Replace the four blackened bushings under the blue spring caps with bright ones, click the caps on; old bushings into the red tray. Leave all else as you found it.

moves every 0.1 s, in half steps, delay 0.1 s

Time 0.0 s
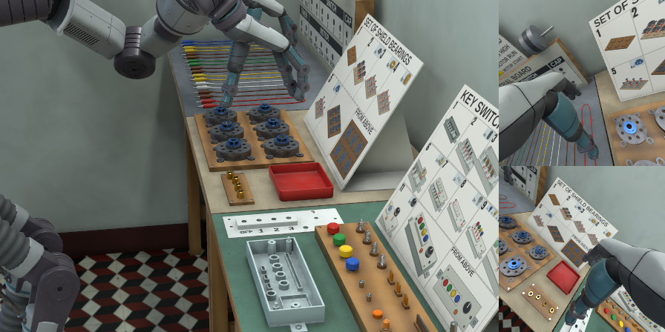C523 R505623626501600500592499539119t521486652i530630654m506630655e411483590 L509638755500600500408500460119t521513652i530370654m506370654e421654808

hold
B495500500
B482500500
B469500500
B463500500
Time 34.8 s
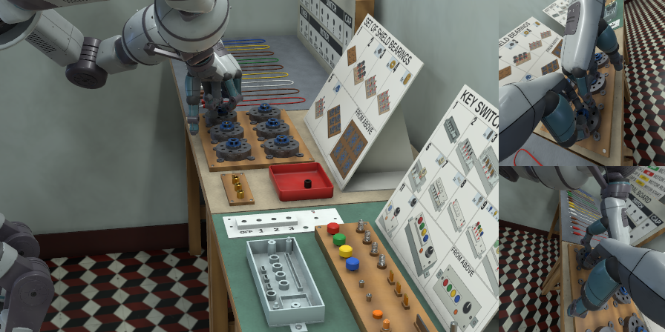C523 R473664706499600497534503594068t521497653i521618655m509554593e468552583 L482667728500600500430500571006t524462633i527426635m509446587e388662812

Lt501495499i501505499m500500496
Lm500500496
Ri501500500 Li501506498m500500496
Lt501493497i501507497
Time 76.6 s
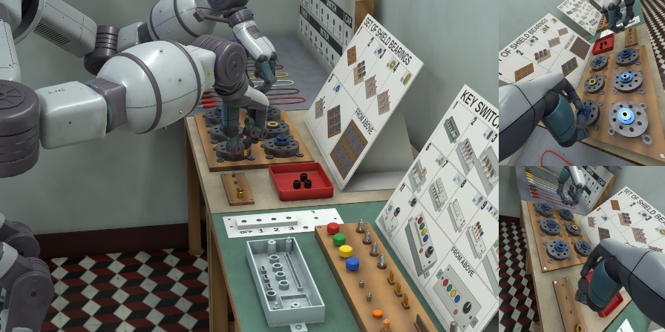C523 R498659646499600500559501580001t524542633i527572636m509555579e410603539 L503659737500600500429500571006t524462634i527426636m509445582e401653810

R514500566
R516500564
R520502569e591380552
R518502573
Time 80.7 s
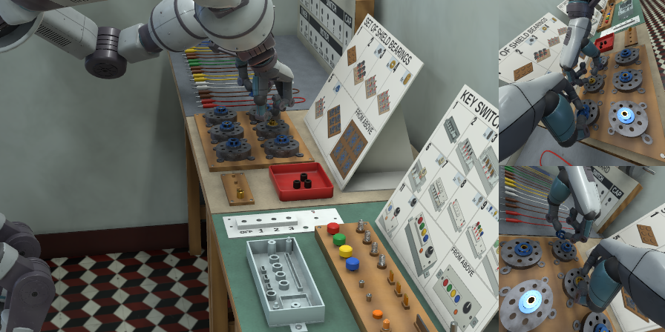C523 R512660704500600500559500581007t524539633i526578636m509555592e469550586 L504659737500600500429500571006t524462634i527426636m509445582e401654810

R454462424498494501500t500495500i499505499 L502500483
R445484410498490501500t500491500i499508499 L509502464
R443498404497488503500t501490500i499510500e418538399 L519502444
R444502406497488503500t500489502i498510501 L523502430
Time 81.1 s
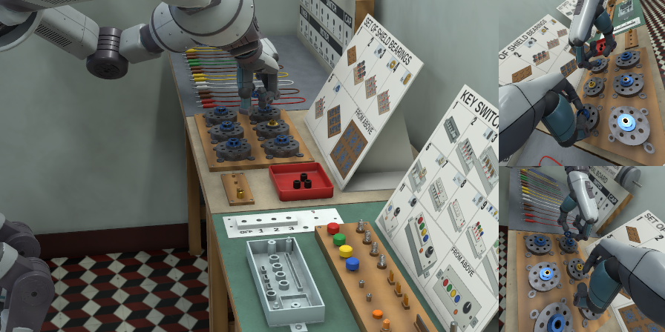C523 R501655686500600499554500584019t524531633i525586635m509555592e453553566 L505660730500600500429500571006t524462634i527426636m509445582e404654806

R450504417497488503500t499489507i498511507 L523500427
R455502428497490503500t497489512i497511512 L520500432
R460502435497492503500t497489515i497510516 L516502438
R463502442497492503500t499490513i499505512 L515506449
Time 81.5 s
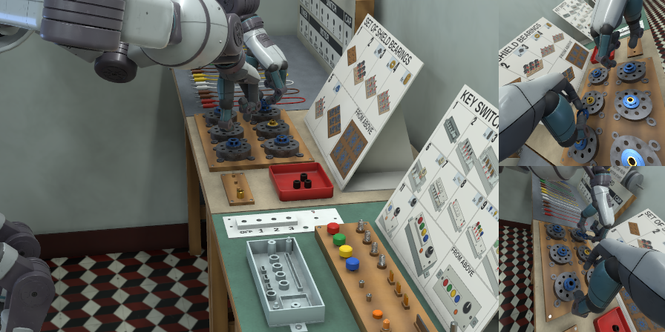C523 R492655671500600498549501587038t522518643i522599645m509555592e439565551 L509660717500600500429500571006t524462634i527426636m509445582e410653799

R463502445497492503500t501490508i500508507e414638454 L513506456
R463502445497492503500t502491503i500510502e415626468 L513506462
R462502438497490503500t500489501i500513501e410608475 L509512470
R460502432497488503500t499491500i500509500 L505518475
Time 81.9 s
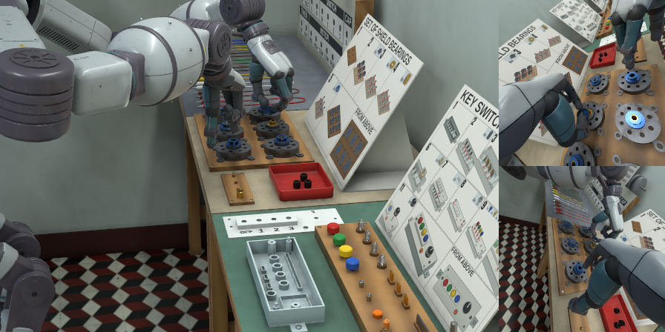C523 R485656660499600498543503590057t523506654i521611655m509555592e419594541 L512661708500600500429500571006t524462634i527426636m509445582e414653792

R465502438496488501500 L504512486
R472502453494488502500 L502506493
R486500473
R497502490497496503500 L501502502
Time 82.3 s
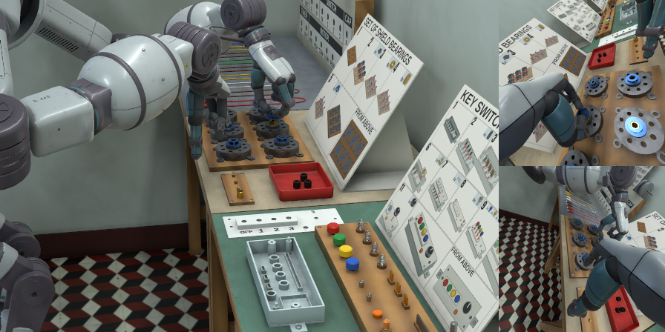C523 R478655648499600496535504593067t521498653i521618655m509555592e402611538 L513663705500600500429500571006t524462634i527426636m509445582e415654789

hold
hold
R499500498 L498506501
L498512501t501495498i500504498
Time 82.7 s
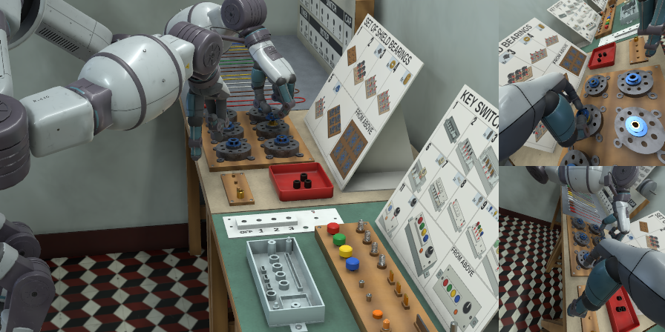C523 R478656648498600495534505594068t521498653i521618655m509555592e402612538 L513663706500600500429500571006t524462634i527426636m509445582e415654789

L500516503m500500499
L501518502m500500498
L500518500m500500497
L499514498
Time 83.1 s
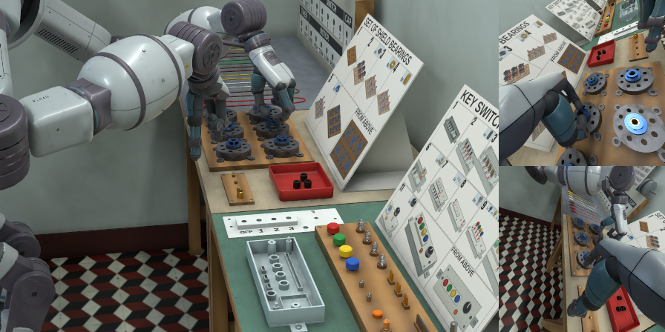C523 R477656648498600495534506594068t521498653i521618655m509555592e402612538 L513667706500600500429500571006t525462634i527426635m509445580e414655789

L500510500t501494498i501505498
Lt501495498
L498508501t500498500i500502500
L498506501t500501500i500500501m500500501
L498504501i500499500
Lt500502500
L498502501t500502500i500498500
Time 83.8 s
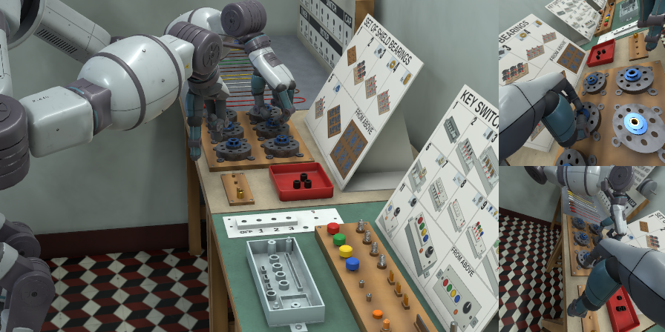C523 R477656647498600495534506594068t521498653i521618655m509555592e402612538 L513667706500600500429500571007t524462633i527425635m509445580e414656789

Lt500504500i499496500
Lt500506500i499491500m500501504
Lt500504500i499492500m500500507
Lt500501500i500496500m500501509
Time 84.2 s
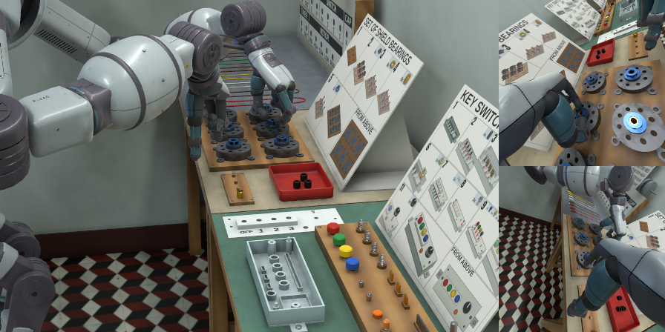C523 R477656648498600495534506594068t521498653i521618655m509555592e402612538 L513668706500600500429500571015t524467633i526419635m509445582e413656789

L500496500t500498500i500501500m500500509
L497482497t500499500i500501500
L491466489t500496499i500504499m500500501
L472464466t500500501i499500500m500500501
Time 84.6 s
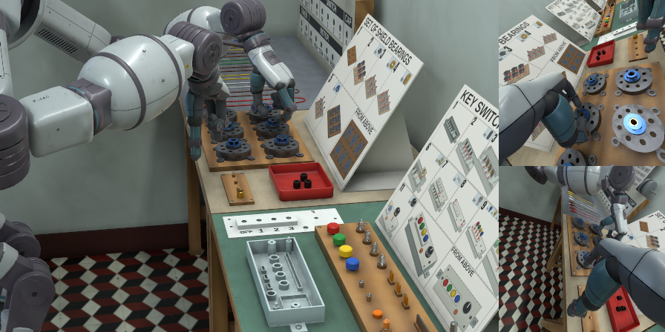C523 R478656648498600495534506594068t521498653i521618655m509555592e402612538 L512665705500600500429500571015t524467633i526418635m509446592e414656789

L454474440t500497499i500503499m500500499
L440488420t500500501i500499501m500500502
L436498415m500500501
L443502423
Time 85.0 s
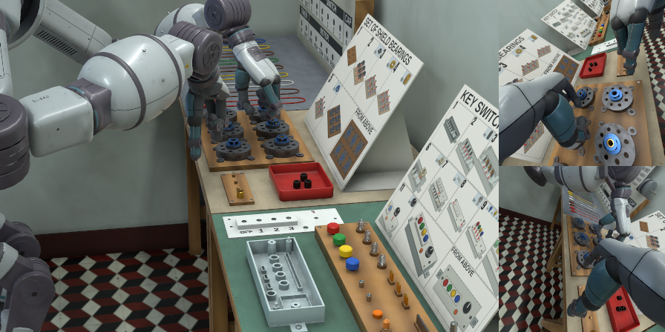C523 R477656648498600495534506594068t521498653i521618655m509555592e402612538 L502661692501600500429501571012t524465633i526419635m509446592e415657785

L450504432
L461504449
L471502464
L485500481
